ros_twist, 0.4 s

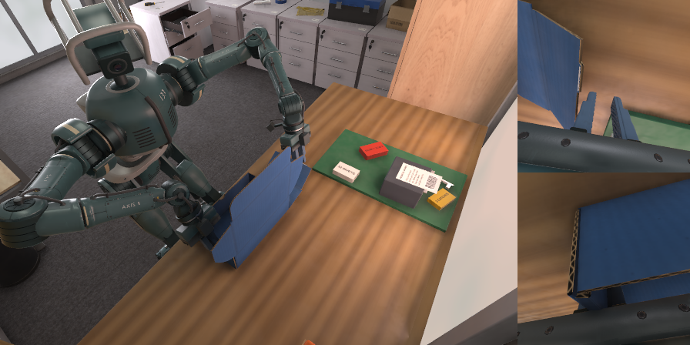R 497 -211 845, 50 -6 -87, 13 99 1, 9. L 556 200 859, 26 -12 -96, 14 99 -8, 24. Base. Camera 840 -462 1587, -39 55 -74, 85 52 -6

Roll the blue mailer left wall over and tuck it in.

right_twist: {linear: {x: 0.000, y: 0.000, z: 0.000}, angular: {x: 0.00, y: 0.00, z: 0.00}}
right_gripper: {position: 0.007}
left_twist: {linear: {x: -0.012, y: -0.102, z: 0.085}, angular: {x: -0.07, y: 0.02, z: -0.02}}
left_gripper: {position: 0.044}
cmd_vel: {linear: {x: 0.000, y: 0.000}, angular: {z: 0.000}}
